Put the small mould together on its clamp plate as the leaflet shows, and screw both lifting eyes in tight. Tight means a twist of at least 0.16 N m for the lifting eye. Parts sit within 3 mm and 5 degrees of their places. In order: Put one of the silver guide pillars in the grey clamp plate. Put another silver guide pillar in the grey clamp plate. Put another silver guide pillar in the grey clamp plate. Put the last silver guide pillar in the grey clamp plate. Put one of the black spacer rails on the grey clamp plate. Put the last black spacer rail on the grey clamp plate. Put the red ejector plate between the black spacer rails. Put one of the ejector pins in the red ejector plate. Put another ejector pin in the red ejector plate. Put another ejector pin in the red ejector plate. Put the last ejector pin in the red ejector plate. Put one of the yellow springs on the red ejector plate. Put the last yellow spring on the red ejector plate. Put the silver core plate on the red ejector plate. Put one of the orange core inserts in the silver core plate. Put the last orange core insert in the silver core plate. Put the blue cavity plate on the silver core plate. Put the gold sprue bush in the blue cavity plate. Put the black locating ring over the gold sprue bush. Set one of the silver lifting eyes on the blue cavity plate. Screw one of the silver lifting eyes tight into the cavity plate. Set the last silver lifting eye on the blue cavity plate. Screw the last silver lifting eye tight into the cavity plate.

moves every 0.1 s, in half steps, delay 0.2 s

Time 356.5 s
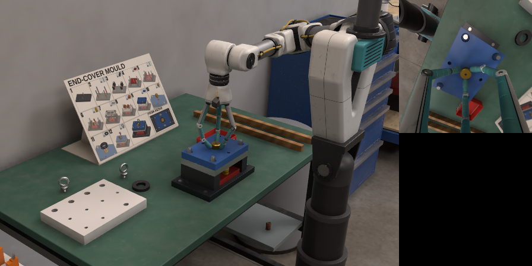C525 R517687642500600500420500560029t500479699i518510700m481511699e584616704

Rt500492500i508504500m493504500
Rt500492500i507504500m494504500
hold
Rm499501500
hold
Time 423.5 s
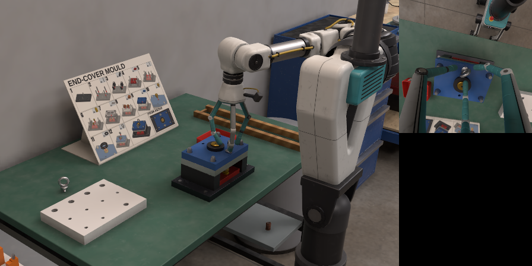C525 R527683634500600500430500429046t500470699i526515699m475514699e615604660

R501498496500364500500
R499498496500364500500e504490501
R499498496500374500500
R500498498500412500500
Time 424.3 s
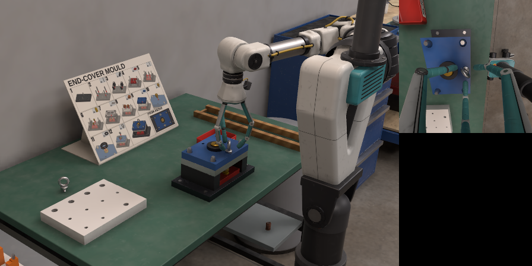C525 R527683634500600499538499407046t500470699i526515699m475514699e615602660

hold
hold
R501498496500498500500
R500498498500488500500
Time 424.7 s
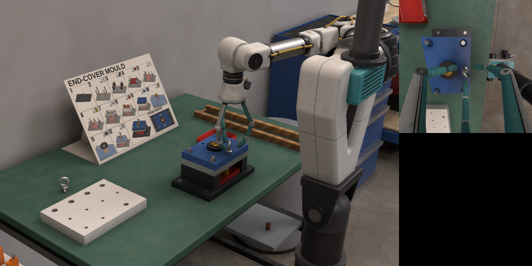C525 R527683634500600500538500408046t500470699i526515699m475514699e614602660

R500498498500476500500
R500498498500466500500
R499498496500462500500
R499498496500462500500
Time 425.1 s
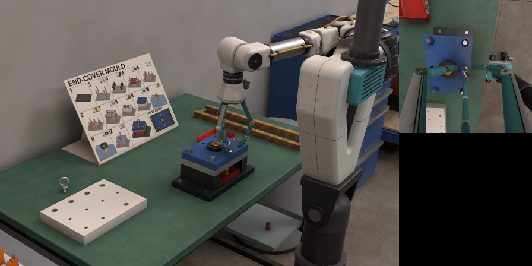C525 R527683634500600500548500412046t500470699i526515699m475514699e614602660

R499498496500464500500
R501498496500474500500
hold
hold
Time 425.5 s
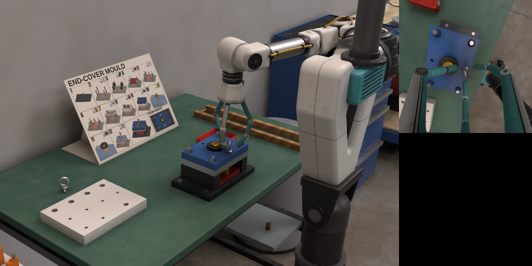C525 R527683634500600499565499424046t500470699i526515699m475514699e614602660

hold
hold
Rt500505500i495498500m505497500
Rt500510500i490495500m510495500
Rt500511500i490494500m510494500
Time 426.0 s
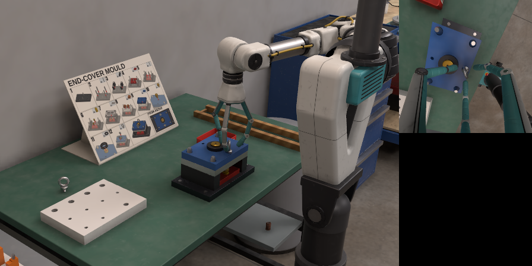C525 R527683634500600499566499425044t500472699i525514699m476514699e614602660

Rt500511500i491494500m509495500
Rt500502499i496498498m505497498
Rt500505497i491495496m511494495
Rt500509495i486492493m518490491
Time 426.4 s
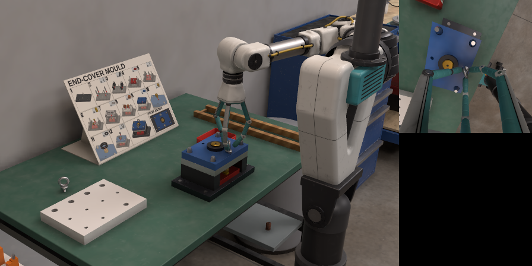C525 R527683634500600499566499425020t500485699i513507699m484509700e614602660

Rt500510496i487492494m519490492
Rt500509498i489494496m519492494
Rt500508499
R503496497500522500500i489493496m513497496
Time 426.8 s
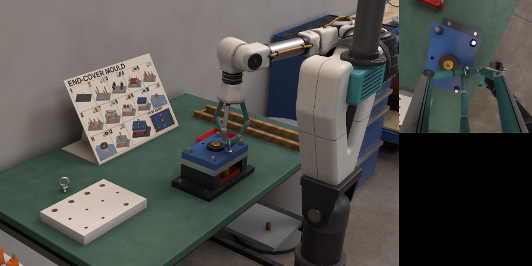C525 R527683634500600499566499425001t500491695i505503695m494499695e614602660

R503496497500564500500t500509498i488493496m514496496
R503496497500602500500i488492495m515496495e506500499
R503496497500624500500t500510497i487492495
R503496497500632500500t500511496i487492494m515495494
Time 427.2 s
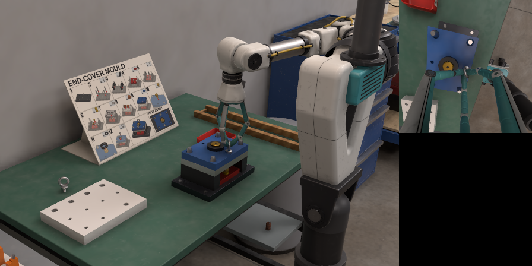C525 R527683634500600499544500410000t500492697i504502696m495499696e614603660

R503498497500636500500m516495494
R503498495500636500500i487492494
R503498495500636500500e504502499
R503496493500636500500
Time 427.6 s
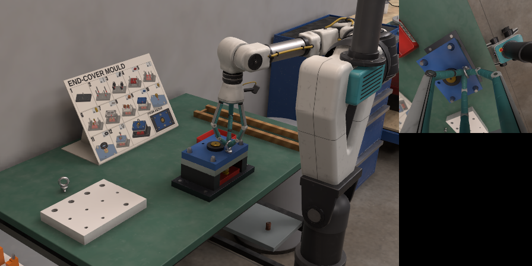C525 R527683634499600500470500405000t500493697i504502697m495499696e615604660

R503496493500636500500i487492494
R502496491500636500500
R500496492500636500500
R500496492500636500500t500511497
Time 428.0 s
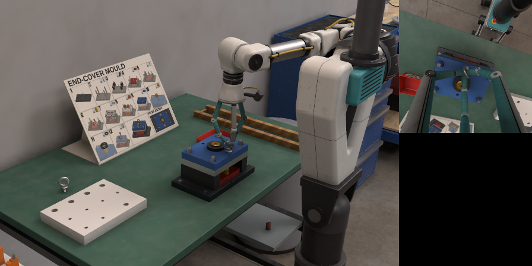C525 R527683635499600500412500452000t500493696i503502697m495500696e615605660

R500496492500636500500e504504499
R498496492500636500500m516494494e504502499
R498496492500636500500t500511496i486491494e504502499
R496496493500636500500t500512496i486491493e506506499
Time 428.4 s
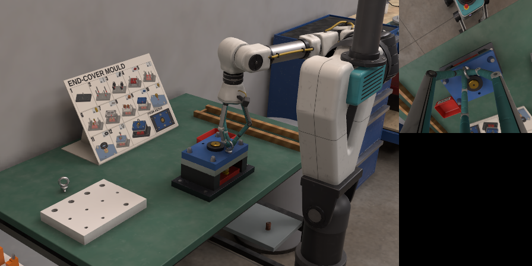C525 R527683635500600501404500527000t500493697i503503697m495500697e614606660

R496496493500636502500m517493493e506504499
R497496495500636502500i486491493
R495496495500636502500
R495496497500636502500i485491493
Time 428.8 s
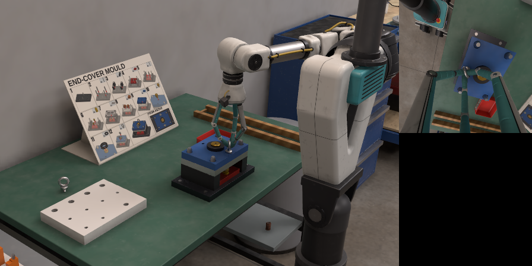C525 R528683634501600500450500586000t500494697i503503697m495500697e614607659

R495496497500636500500
R495496497500636500500
R498496498500636500500e508504498
R498496498502614500500
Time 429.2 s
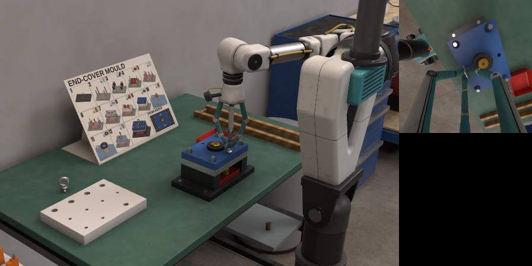C525 R527683634501600499524500597000t500494697i503503697m495500697e614609659

R498496500502574502500
hold
hold
hold
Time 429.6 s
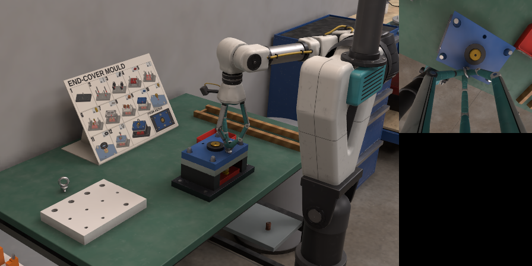C525 R527683634501600499567500574000t500494697i503503697m495500697e614610659

hold
Ri486491493
Rt500504498i494496496m508498496
Rt500489501i510505501m492507501
Rt500478502i521511502m481514502
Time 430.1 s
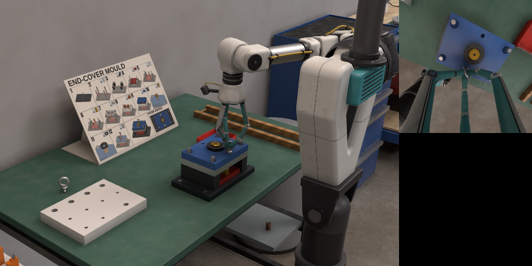C525 R527683634500600500568500573000t500493697i503503697m495500697e615610659

Rt500477503i522512503m480514503
Rt500486501i514507501m484513502
R501498496t500497500i504502500m494504500
Rt500501500m499500500
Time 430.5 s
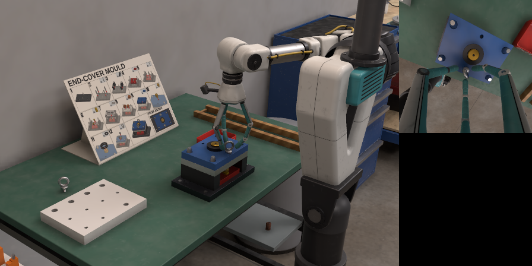C525 R527683634500600500568500573047t500469700i525515700m475515699e615610659

R501498496500492500500m502499500
R501498496500456500500m502499500
R501498496500414500500
R499498496500382500500
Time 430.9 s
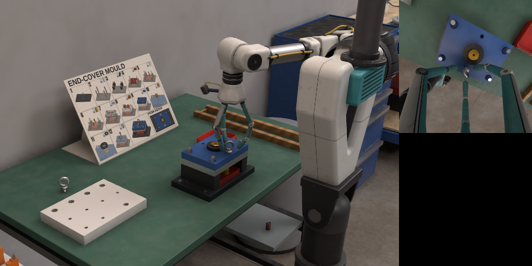C525 R527683634500600500564500577047t500470700i526515699m474515699e615610659

R500498498500368500500e502488502
R500498498500364500500
R500496498500362500500
R501498496500362500500
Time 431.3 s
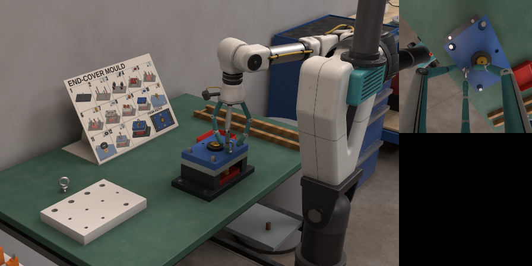C525 R527683634500600500508500600046t500470700i526515699m474515699e615609659

R499496496500362500500
R499496496500362500500e504488501
R500496498502362500500
R502498498502362500500
